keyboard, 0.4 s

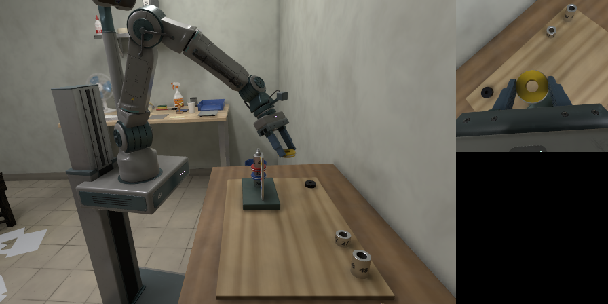R 169 267 760, 43 81 -40, -68 0 -73, 51. Camera 1328, -2 33 94, 100 5 0

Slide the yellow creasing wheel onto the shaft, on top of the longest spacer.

> a51 r20 w61 x10
